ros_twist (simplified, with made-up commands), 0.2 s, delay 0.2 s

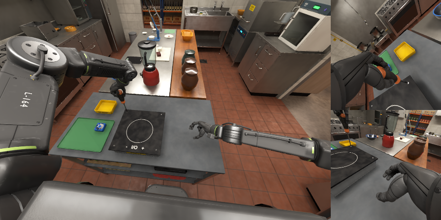R 419 -118 173, -13 51 -85, 97 25 1, 44, tips 12 11 104, 20 67 105, 5 68 105, -8 34 55, -18 33 50. L 584 324 253, -1 0 -100, 4 -100 0, 25, tips 13 -19 104, 19 -55 105, 5 -57 105, -9 -36 47, -18 -35 43. Base. Head 6 52. Camera 129 5 720, 62 6 -78, 10 -99 0

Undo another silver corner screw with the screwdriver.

right_twist: {linear: {x: -0.001, y: 0.003, z: 0.001}, angular: {x: 0.00, y: 0.00, z: 0.00}}
right_gripper: {position: 0.044}
right_thumb: {thumb_x: 0.000, thumb_y: 0.000, thumb_z: 0.000}
right_index: {index_x: 0.000, index_y: 0.000, index_z: 0.000}
right_middle: {middle_x: 0.000, middle_y: 0.000, middle_z: 0.000}
right_ring: {ring_x: 0.000, ring_y: 0.000, ring_z: 0.000}
right_little: {little_x: 0.000, little_y: 0.000, little_z: 0.000}
left_twist: {linear: {x: -0.003, y: 0.004, z: -0.002}, angular: {x: -0.02, y: -0.01, z: -0.02}}
left_gripper: {position: 0.010}
left_thumb: {thumb_x: 0.000, thumb_y: 0.000, thumb_z: 0.000}
left_index: {index_x: 0.000, index_y: 0.000, index_z: 0.000}
left_middle: {middle_x: 0.000, middle_y: 0.000, middle_z: 0.000}
left_ring: {ring_x: 0.000, ring_y: 0.000, ring_z: 0.000}
left_little: {little_x: 0.000, little_y: 0.000, little_z: 0.000}
cmd_vel: {linear: {x: 0.000, y: 0.000}, angular: {z: 0.00}}
head: {pan: 0.00, tilt: 0.00}
